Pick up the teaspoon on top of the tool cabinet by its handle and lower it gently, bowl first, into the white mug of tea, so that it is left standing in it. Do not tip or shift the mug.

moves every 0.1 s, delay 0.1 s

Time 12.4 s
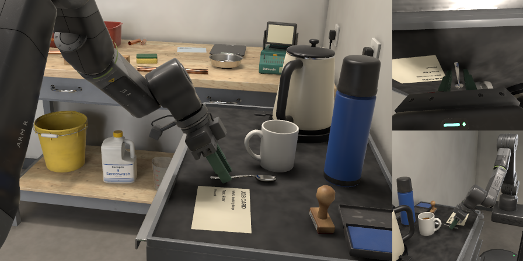C524 R521618454551586495510500599020e455511395

hold
hold
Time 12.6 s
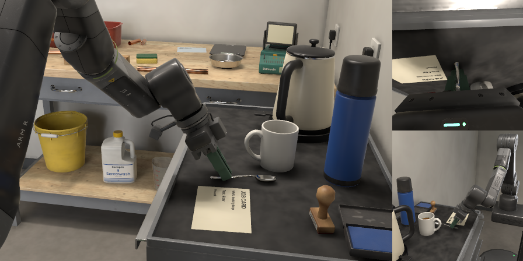C524 R521618454551586495510500599007e455511395

hold
R500492499501501500500
R501483500503502500500
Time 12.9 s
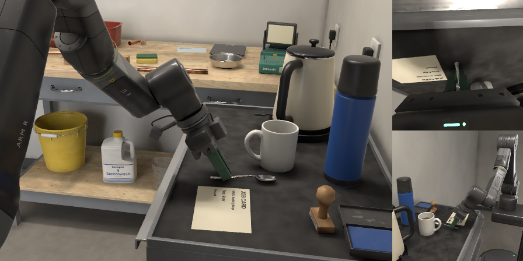C524 R521618454551586495510500599007e455510395

R502475501507505500500
R503471502511509499500
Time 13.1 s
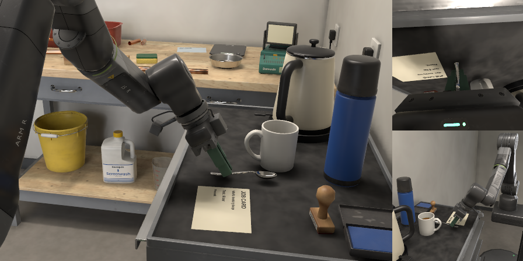C524 R522613455551586496513497599007e454508392

R504472503514511499500
R505475504515511500500
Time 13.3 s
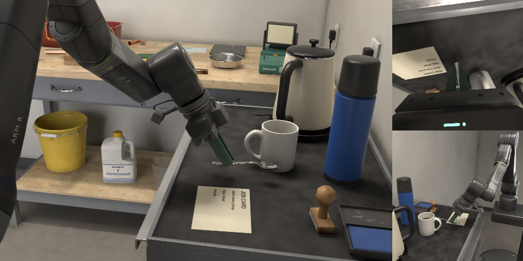C524 R522607455551586501520487597007e453505388

R505478504515511501500
R506478505515511502500
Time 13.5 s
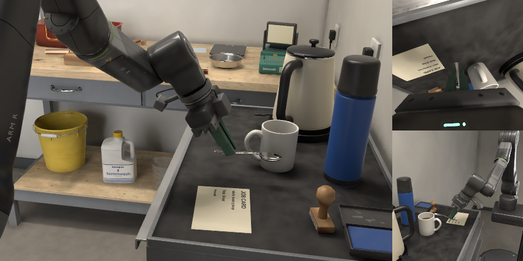C524 R524602457551586506529476593007e453503385

R506479506514511502500
R507479506514511503500
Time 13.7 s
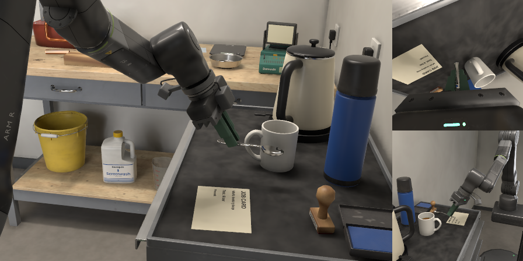C524 R525597458550586512537467587007e453502383

R507480506515511504500
R508480506515511505500
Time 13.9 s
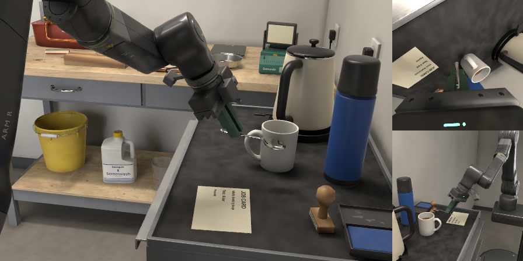C524 R527593460548586517545459579007e453501381

R509481507514511505500
R509481508513511506500
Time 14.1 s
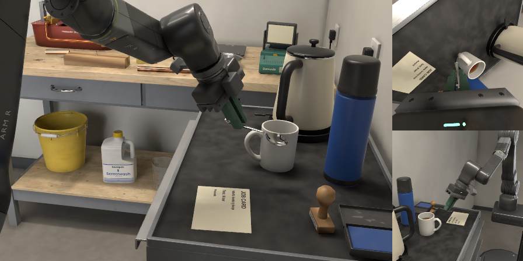C524 R528588461546586522553453570007e453500379

R509482508513511507500
R510483508513511507500
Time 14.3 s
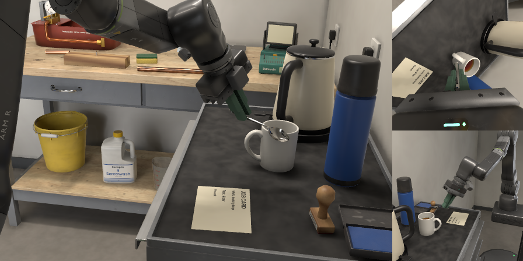C524 R530584463544586527562450560007e454500378

R511484508512511508500
R511484508512511509500
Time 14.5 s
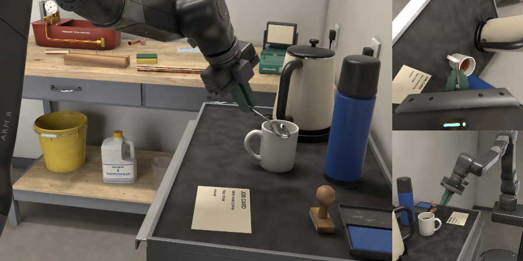C524 R533581465541586531570448550007e456500378

R511485509512511510500
R511486509511511510500
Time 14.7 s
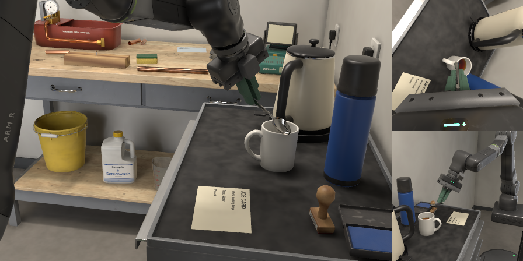C524 R535578468538586536577450539007e458501378

R511487509510511511500
R512488509510511511500
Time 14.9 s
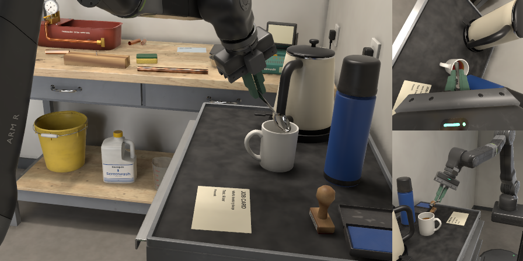C524 R538575470534586539584454528007e460502379

R513489509510510511500
R513490510509510512500
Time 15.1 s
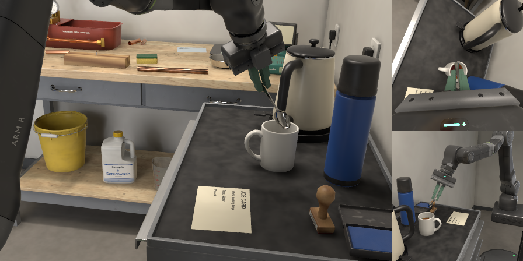C524 R540573472529585543590460518007e463503380

R513491510508511513500
R513493510507511513500
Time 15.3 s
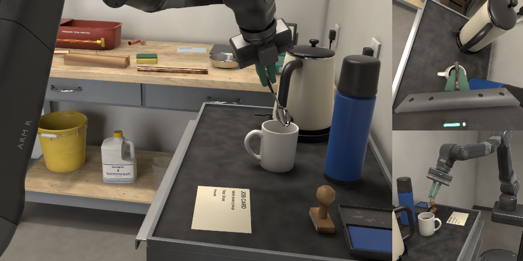C524 R543571475524585546595469508007e466506382

R513493510507511513500
R513494510506511514500
